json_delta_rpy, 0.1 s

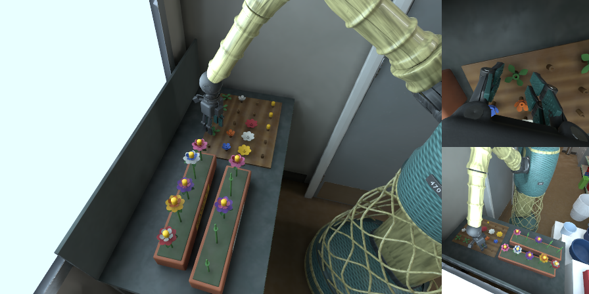R 674 -580 66, 1 0 -100, -83 -56 0, 54. Base. Camera 808 222 912, -13 -62 -78, -97 22 -2

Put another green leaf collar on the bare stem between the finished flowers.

{"arm": {"position": {"x": -0.9, "y": -0.6, "z": -6.6}}}
